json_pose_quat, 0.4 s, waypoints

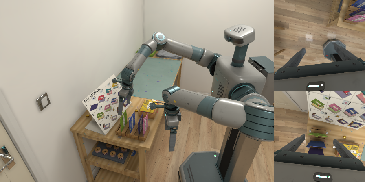R 720 -46 213, 16 -4 -99, -36 -93 -2, 128. L 473 313 288, 0 0 -100, 0 -100 0, 128. Base. Camera 612 986 1013, 1 -84 -55, -100 1 -4
{"right": {"position": [0.720, -0.046, 0.213], "rotation": [0.005, 0.979, -0.185, 0.083], "gripper": 0.128}, "left": {"position": [0.473, 0.313, 0.288], "rotation": [0.001, 1.000, 0.000, -0.001], "gripper": 0.128}, "base": [0.000, 0.000, 0.000]}

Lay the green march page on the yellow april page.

{"right": {"position": [0.727, -0.038, 0.204], "rotation": [0.013, 0.981, -0.169, 0.098]}, "left": {"position": [0.473, 0.312, 0.289]}}
